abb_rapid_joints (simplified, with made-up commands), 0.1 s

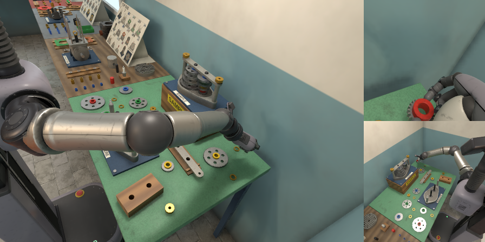R joints 117 46 37 77 70 41 -65, 658 -340 81, 39 24 -89, 50 -87 -1, 17, tips 14 19 91, 14 60 92, 5 37 52, -8 36 47. Torso joints 660. Base. Camera 137 -608 636, 46 59 -67, 83 -54 10
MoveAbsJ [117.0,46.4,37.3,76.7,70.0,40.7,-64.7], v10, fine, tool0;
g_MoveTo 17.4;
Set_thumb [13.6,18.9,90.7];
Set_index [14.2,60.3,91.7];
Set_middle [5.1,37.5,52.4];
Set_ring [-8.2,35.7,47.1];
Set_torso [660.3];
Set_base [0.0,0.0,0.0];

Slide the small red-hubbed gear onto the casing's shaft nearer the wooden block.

MoveAbsJ [117.7,46.7,37.2,77.6,69.9,41.1,-64.6], v40, fine, tool0;
g_MoveTo 2.3;
Set_thumb [14.5,30.8,86.7];
Set_index [16.2,48.3,86.7];
Set_middle [5.0,37.5,52.3];
Set_ring [-8.2,35.7,47.0];
Set_base [0.0,0.1,0.0];
